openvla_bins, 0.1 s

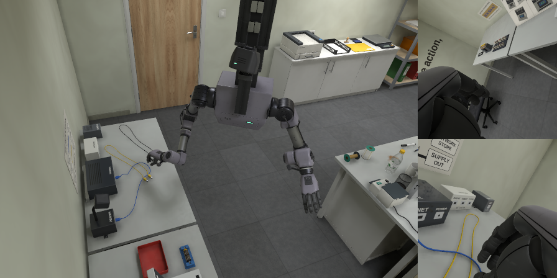R -388 157 1945, -45 60 66, -62 -74 25, 12, tips 15 34 124, 22 60 125, 5 61 125, -11 40 66, -27 37 59. L 474 302 1398, 31 85 43, 24 -50 83, 96, tips 15 12 123, 26 -105 124, 5 -106 125, -16 -106 122, -40 -102 103. Base. Camera 1535, 6 -76 -65

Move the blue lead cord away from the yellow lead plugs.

128 128 128 128 128 128 31 128 128 128 128 128 128 128 128 128 128 128 128 128 128 128 128 128 128 128 128 128 255 128 128 128 128 128 128 128 128 128 128 128 128 128 128 128 118 133 134
